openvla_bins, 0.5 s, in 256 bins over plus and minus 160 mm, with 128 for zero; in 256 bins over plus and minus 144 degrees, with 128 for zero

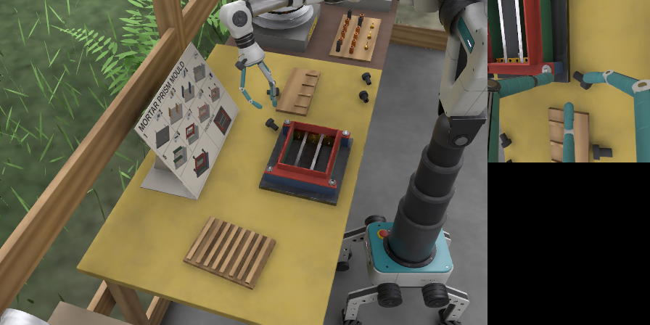R 81 -198 1583, 36 81 46, -53 -23 82, 48, tips 0 -31 200, 26 15 200, -26 15 200. Base. Camera 1166, -4 -67 -74

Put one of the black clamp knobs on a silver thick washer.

127 144 155 127 126 126 69 128 128 128 128 128 128 128 128 128 128 128 128
